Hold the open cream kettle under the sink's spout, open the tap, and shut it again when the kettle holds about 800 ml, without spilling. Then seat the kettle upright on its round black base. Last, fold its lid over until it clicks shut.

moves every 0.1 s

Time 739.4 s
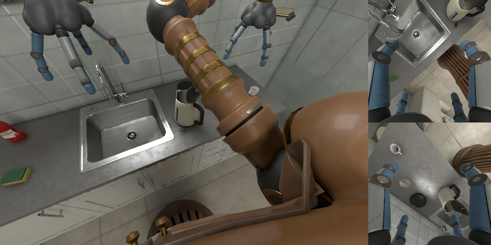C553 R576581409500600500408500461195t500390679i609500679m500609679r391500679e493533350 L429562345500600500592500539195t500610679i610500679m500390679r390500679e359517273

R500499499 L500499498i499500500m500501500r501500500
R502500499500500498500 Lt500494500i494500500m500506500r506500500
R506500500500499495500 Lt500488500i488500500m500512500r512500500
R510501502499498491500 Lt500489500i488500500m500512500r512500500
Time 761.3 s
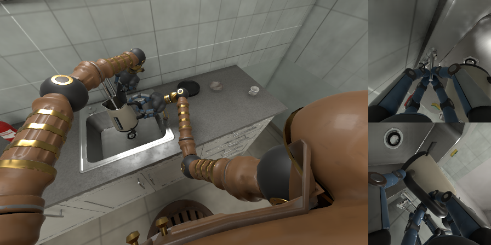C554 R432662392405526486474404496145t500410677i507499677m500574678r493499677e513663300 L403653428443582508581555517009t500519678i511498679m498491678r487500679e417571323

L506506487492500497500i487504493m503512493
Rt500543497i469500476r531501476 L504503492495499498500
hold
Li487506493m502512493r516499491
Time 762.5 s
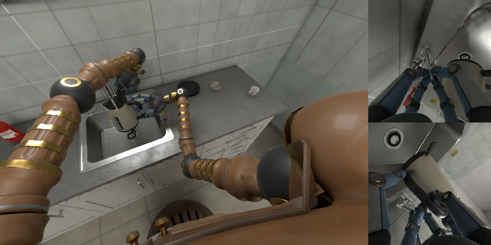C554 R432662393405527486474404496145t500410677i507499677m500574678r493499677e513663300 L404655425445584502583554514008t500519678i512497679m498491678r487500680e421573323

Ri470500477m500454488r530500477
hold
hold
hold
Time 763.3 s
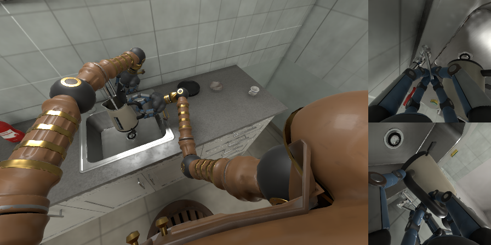C554 R432662393405527486474404495145t500409677i507499677m500574678r493499677e513663301 L404654425445584502583554514008t500519678i512498680m498491678r487499680e421573323

hold
Lt500492496i486508492r516501491
hold
Ri471501478r530501478 Lt500493496i486509491r516499490
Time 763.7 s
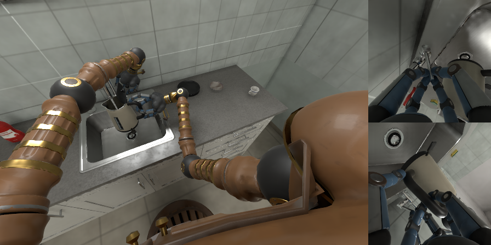C554 R432662393405527486473404495145t500409677i507499677m500574678r493499677e513663301 L404654425445584502583554514008t500519678i512498679m498491678r487500680e421573323

hold
hold
hold
hold
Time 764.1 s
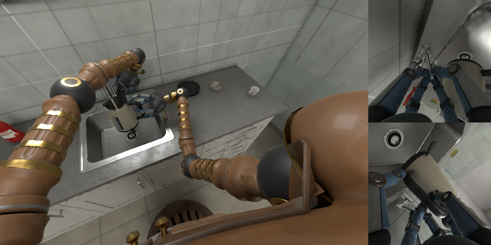C554 R432662393405527486473404495145t500409677i507499677m500574678r493499678e513663301 L404655425445584501583554514008t500519678i512498679m498491678r488499680e421573323

hold
hold
Li486509492r516498490
hold
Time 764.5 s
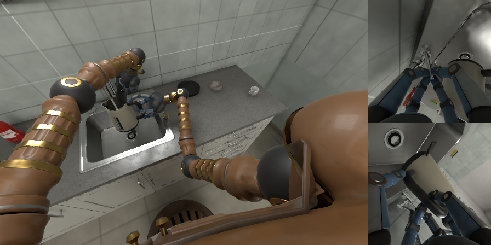C554 R432662393405527486473404495145t500409677i507499677m500574678r493499678e513663301 L404655425445584501583554514008t500519677i512498679m498491678r487499680e421573323

hold
hold
Ri472501479r529501478
hold
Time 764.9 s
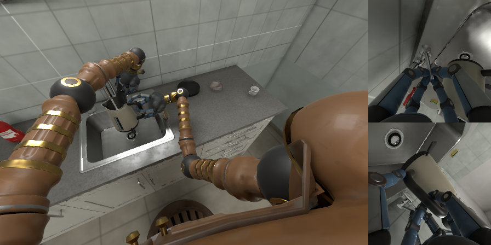C554 R432662393405527486473404495145t500409677i507499677m500574678r493499678e513663301 L404655425445584501583554514008t500519677i512498679m499491678r487500680e421573323

hold
hold
hold
hold
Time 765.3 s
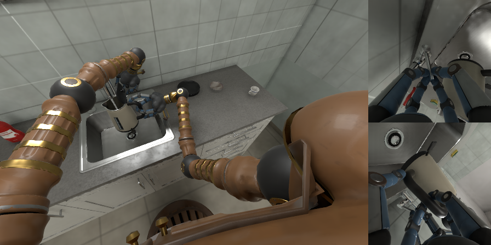C554 R432662393405527486473404495145t500409677i507499677m500574678r493499678e513663301 L404655425445584501583554514008t500519677i512498679m499491678r487500680e421573323

hold
hold
hold
hold
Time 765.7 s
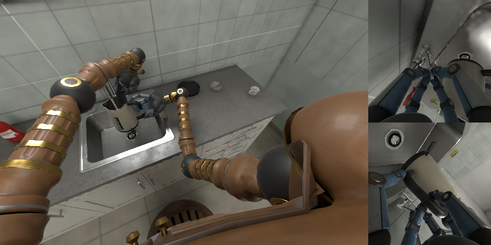C554 R432662393405527486473404495145t500409677i507499677m500574678r493499678e513663300 L404655425445584501583554514008t500519677i512498679m499491678r487500680e421573323

Ri472500480 Lt500492496i485508492r516500491
hold
Lt500493496i486509492r516499490
hold
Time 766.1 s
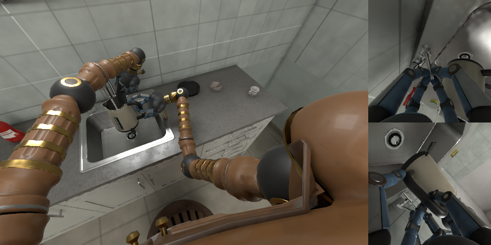C554 R432662393405527486473404495145t500409677i508499678m500574678r493499678e513663300 L404655425445584501583554514008t500519677i512498679m498491678r487499680e421573323

hold
hold
Rt500543497m500455487r528500479
hold
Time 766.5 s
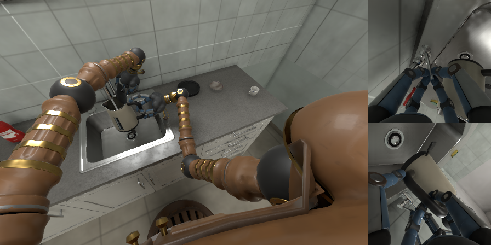C554 R432662393405528486473404495145t500409677i508499678m500574678r493499678e513663300 L404655425445584501583554514008t500519677i512498679m498491678r487499679e421573323

hold
hold
Ri473502480r528501479
hold
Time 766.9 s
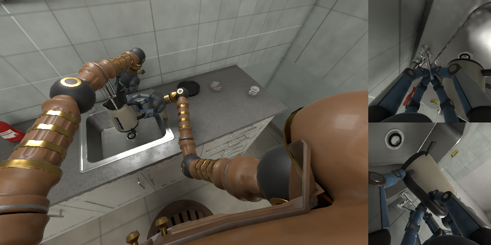C554 R432662393405528486473404495145t500409677i507498678m500573678r493498678e513663300 L404655425445584501583554514008t500519677i512498679m499491678r487500680e421573323

Li485508492r516500491
hold
Lt500493497r516499491
hold
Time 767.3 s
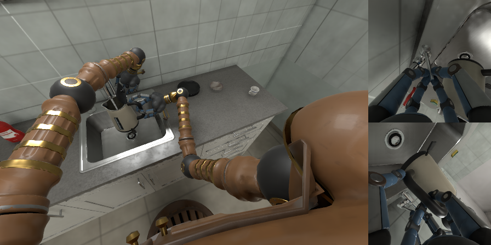C554 R432662393405528486473404495145t500409677i507498678m500573678r493498678e513663300 L404655425445584501583554514008t500519677i512498679m498491678r487500680e421573323

hold
hold
hold
hold
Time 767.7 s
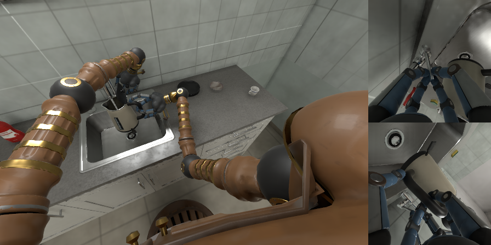C554 R432662393405528486473404495145t500409677i507498678m500573678r493498678e513663300 L404654425445584501583554514008t500519678i512498679m498491678r487499680e421573323

Lt500494497i486509492r517499490
Ri473501481r527501480
hold
hold
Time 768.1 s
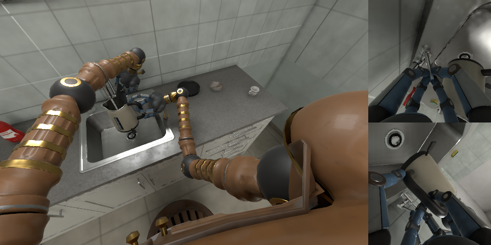C554 R432663393405528486473404495145t500409677i507498678m500573678r493498678e513663301 L404654425445584501583554514008t500519678i512498679m499491678r487500680e421573323

hold
hold
hold
hold
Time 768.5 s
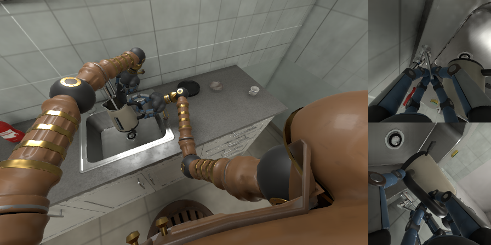C554 R432663393405528486472404495145t500408677i508498678m500573678r493498678e513663301 L404654425445584501583554514008t500519678i512498679m499491678r487500680e421573323

Lr518498489
hold
Lt500493496r516499490
hold
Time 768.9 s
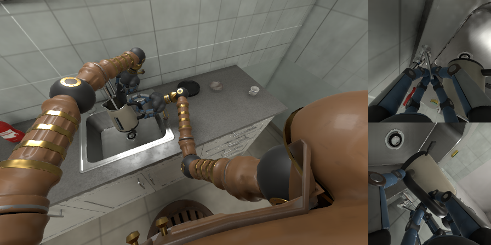C554 R432663393405528486472404495145t500408677i508498678m500573678r493498678e513663301 L404654425445584501583554514008t500519678i512498679m499491678r487499680e421573323

hold
hold
hold
hold
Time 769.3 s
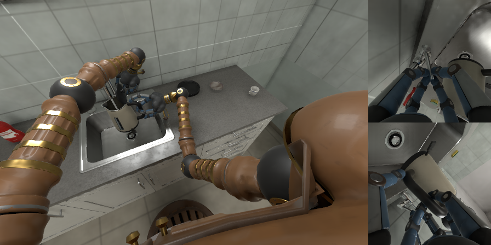C554 R432663393405528486472404495145t500408677i507498678m500573678r493498678e513663300 L404654425445584501583554514008t500519678i512498679m498491678r487499680e421573323

hold
hold
hold
hold
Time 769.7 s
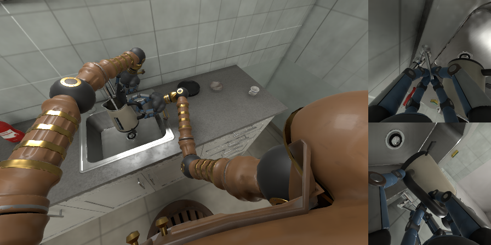C554 R432663393405528486472404495145t500408677i507498678m500573678r493498678e513663300 L404654425445584501583554514008t500519678i512498679m499491678r487499680e421573323

hold
hold
Rt500543497i474501482m499456488r527501481
hold
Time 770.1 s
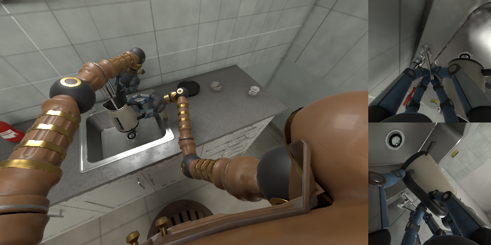C554 R432663393405528486472404495145t500408677i508498678m500573678r493498678e513663300 L404654425445584501583554514008t500519678i512498679m498491678r487499680e421573323

hold
Lt500494497i485508492
hold
hold
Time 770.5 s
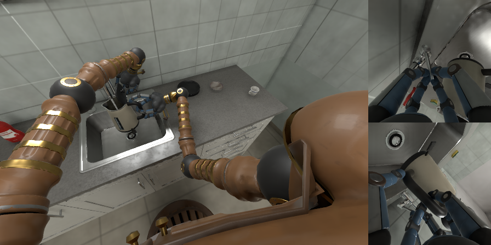C554 R432663393405528486472404495145t500408677i507498678m500573678r493498678e513663300 L404654425445584501583554514008t500519678i512498679m498491678r487499680e421573323

hold
hold
Lt500493496i484507491r516500491
Lt501494497i485508492r516499491
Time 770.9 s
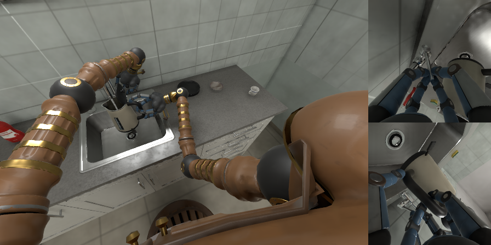C554 R432663392405528486472404495145t500408677i507498678m500573678r493498678e513663300 L404654425445584501583554514008t500519678i512498679m498491678r487499680e421573323

hold
hold
hold
hold
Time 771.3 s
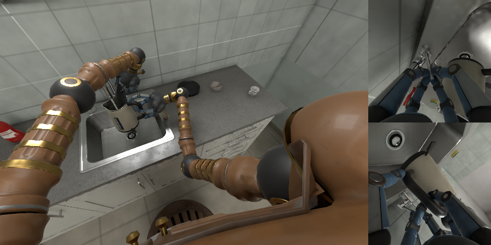C554 R432663393405528486472404495145t500408677i507498678m500573678r493498678e513663300 L404654425445584501583554514008t500519678i512498679m498491678r487499680e421573323

hold
Lr517498490
hold
L502500497501500500500
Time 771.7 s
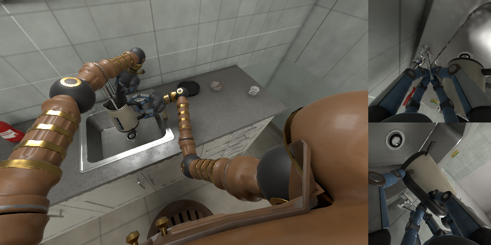C554 R432663393405529486472404495145t500408677i507498678m500573678r493498678e513663300 L404654425445584501583554514008t500519678i512498679m498491678r487499680e421573323

L499495504506500503500
L495489512512500505500
L492487519516500507500t501495498r517500490
L490489521517500507500
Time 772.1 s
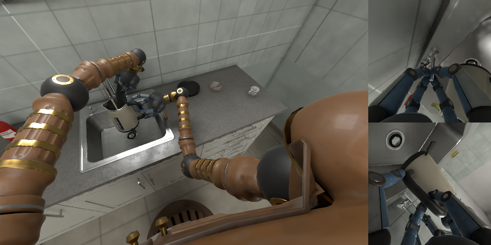C554 R432663393405529486472404495145t500408677i507498678m500572678r493498678e513663301 L403652430441580511580556520009t500520678i510501679m498491678r487498680e417570323

R501496499 L491494519515501506500i488501492r518502489
L493497516513501505500i488495493r518505490
L496499512510500504500t500492495m499512493r518504490
Rm501457488 L499498508507500503500t500493496
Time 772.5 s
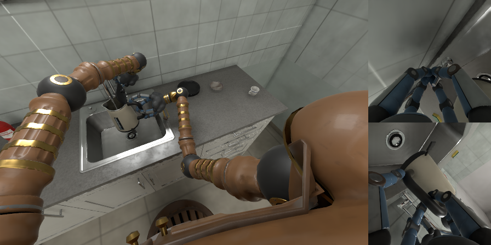C554 R432663393405529486472404495145t500408677i508498678m500572678r493498678e513663301 L398650438435571526575557532007t500518678i507505677m501492677r487496680e416570322

L502498503
Lm499512493
R501496499
L503499500
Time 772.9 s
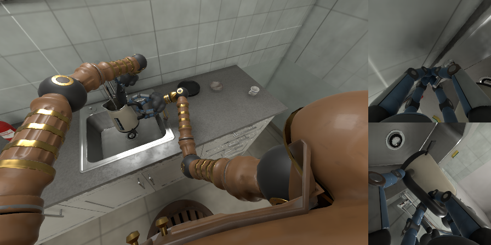C554 R432663393405529486472404495145t500408677i508498678m501572678r493498678e513663301 L398650440433569529574558534006t500518677i507505677m501492677r487496680e416571322

hold
Lt500499500i497495499m499504499r509504496
L504498499t500501500i498496499m498502499r507505496
hold
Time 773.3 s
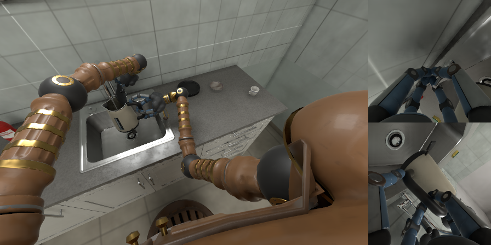C554 R432663393405529486472404495145t500408677i508498678m500572678r493498678e513663301 L398650440433569529574558534008t500519678i508504678m501490679r486495681e416571322

Lt500499499i497497498
R502495499 Lt500498499i496497497m498505497r510506495
Lt500494497i491498494m498510494r515506492
Lt500493497i490498494m498511493r516506491
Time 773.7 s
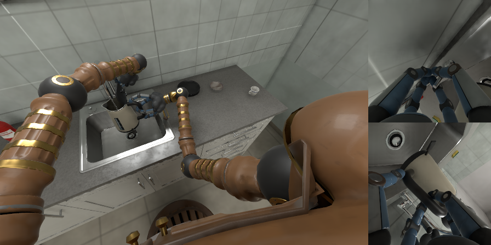C554 R432663393405529486472404495145t500408677i508498678m501572678r493498678e513663301 L398650440433569529574558534008t500518677i508504677m501491678r486495680e416571322

Lt500499500i498498499m498503498r508505496
Lr508505496
Li499498499m498502499
Lr508506496
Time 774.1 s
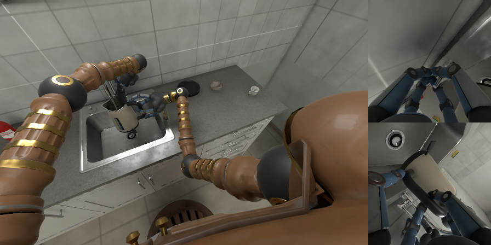C554 R432663393405529486472404495145t500408677i508498678m501572678r493498678e513663301 L398650440433569529574558534009t500519678i509504678m501490678r486495680e416571322

hold
Li498499499
hold
Rm499457488r526501481
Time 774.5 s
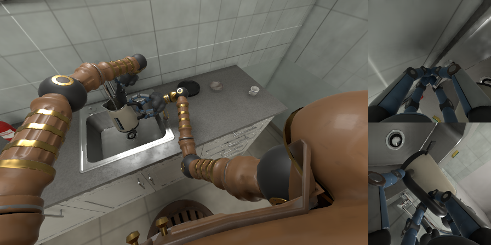C554 R432663393405529486472404495145t500408677i508498678m501572678r493498678e513663301 L398650440433569529574558534009t500519678i509504678m501490678r486495680e416571322

Lr507506496
hold
hold
hold
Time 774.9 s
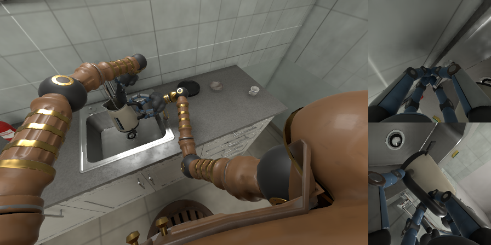C554 R432663393405529486472404495145t500407677i508498678m500572678r493497678e513663301 L398650440433569529574558534009t500519678i509504678m501490678r485495680e416571322

hold
hold
hold
hold
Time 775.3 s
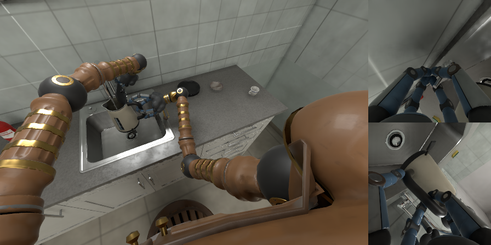C554 R432663393405529486472404495145t500407677i508498678m500572678r493497678e513663301 L398650440433568529574558534009t500519678i509504678m501490678r485496680e416571322

hold
hold
hold
Lm498502498
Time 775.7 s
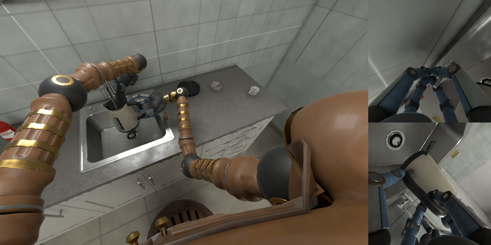C554 R432663393405529486471404495145t500407677i508498678m500572678r493497678e513663301 L398650440433568529574558534009t500519678i509504678m501490678r485495680e416571322

hold
hold
hold
hold
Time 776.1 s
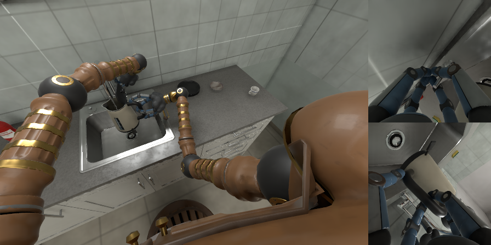C554 R432663393405529486471404495145t500407677i508497678m500572678r493497678e513663301 L398650440433568529574558534010t500519678i509504677m501489678r486495680e416571322

Rt500546498i462503466m500455490r538503467
hold
hold
hold
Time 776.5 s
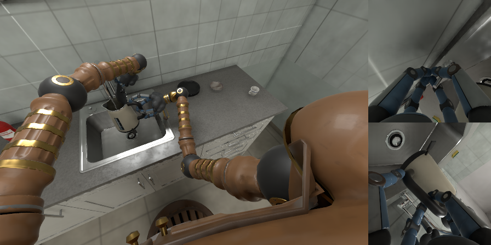C554 R432663393405529486471404495145t500407677i507498677m500572678r493498677e513663301 L398650440433568529574558534010t500518678i509504677m501489678r486495680e416571322

hold
Lm499503499
hold
hold
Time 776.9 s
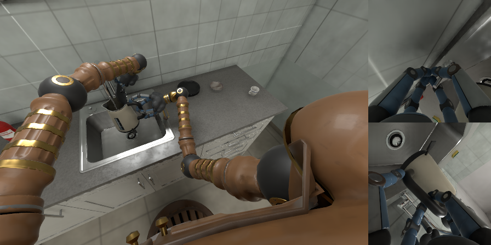C554 R432663393405529486471404495145t500407677i507498677m500572678r493498677e513663301 L398650440433568529574558534010t500518678i509504677m501489678r486495680e416571322

hold
hold
hold
hold
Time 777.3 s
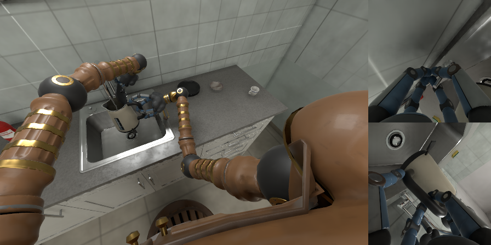C554 R432663393405529486471404495145t500407677i507498677m500572678r493498677e513663301 L398650440433568529574558534010t500519678i509504678m501489678r486496680e416571322

hold
hold
hold
hold
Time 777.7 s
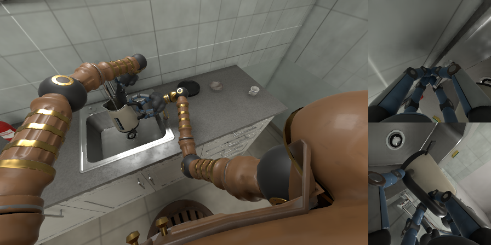C554 R432663393405529486471404495145t500407677i507498677m500572678r493498677e513663301 L398650440433568529574558534010t500518678i509504678m501489678r486496680e416571322

hold
hold
hold
hold
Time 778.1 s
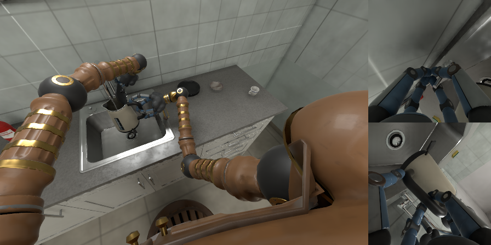C554 R432663393405529486471404495145t500407677i507498677m500572678r493498677e513663301 L398650440433568529574558534010t500518678i509504678m501489678r486496680e416571322

hold
hold
hold
hold
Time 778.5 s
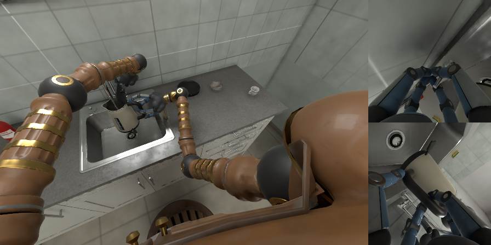C554 R432663393405529486471404495145t500407677i507498677m500572678r493498677e513663301 L398650440433568529574558534010t500518678i509504678m501489678r486496680e416571322

hold
hold
hold
hold
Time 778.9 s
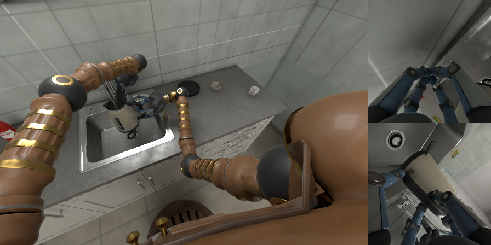C554 R432663393405529486471404495145t500407677i507498677m500572678r493498677e513663301 L398650440433568529574558534010t500518678i509504678m501489678r486496680e416571322

hold
hold
hold
Lm499503498
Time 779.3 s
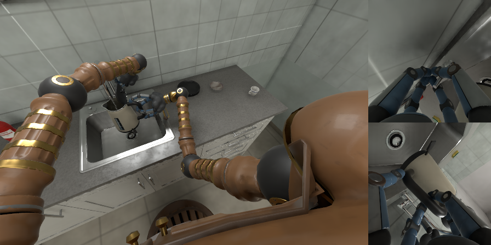C554 R432663393405529486471404495145t500407677i507498677m500572678r493498677e513663301 L398650440433568529574558534010t500518678i509504678m501489678r486496680e416571322

hold
hold
hold
Lr506506497
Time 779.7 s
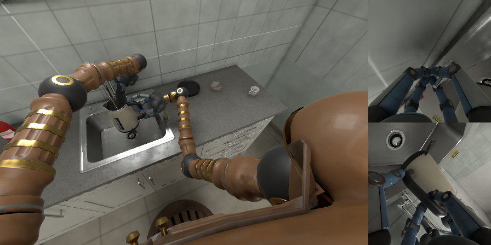C554 R432663393405529486471404495145t500407677i507498677m500572678r493498677e513663301 L398650440433568529574558534010t500518678i509504677m501489678r486496680e416571322

hold
hold
hold
hold
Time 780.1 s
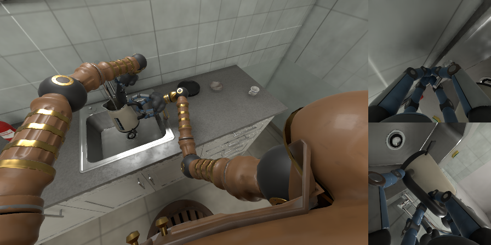C554 R432663393405529486471404495145t500407677i507498677m500572678r493498677e513663301 L398650440433568529574558534010t500518678i509504677m501489678r486496680e416571322

hold
hold
hold
hold
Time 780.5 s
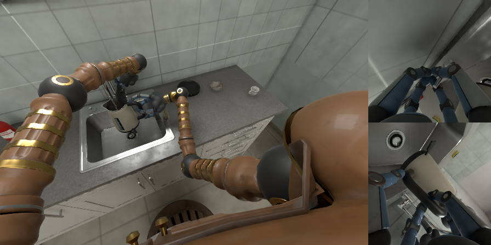C554 R432663393405529486471404495145t500407677i507498677m500572678r493498677e513663301 L398650440433568529574558534010t500518678i509504677m501489678r486496680e416571322

hold
hold
L504485494
L505473489499500500500t500501500i502499500m499498500r502506498
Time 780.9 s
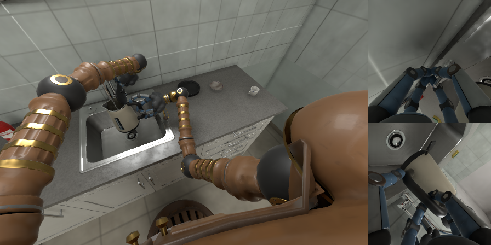C554 R432663392405529486471404495145t500407677i507498677m500572678r493498677e513663300 L398648439433568529574558534010t500519678i509504677m500489678r485497680e414569322

L509472487494500497500t500504501i511499501m499489501r494505499
R501495497 L513481486488500494500t500507501i518499501m499483501r487503499
L510494490490499496500r486501501
R501496499 L504507495496499498500i511499501m500491501r491500501
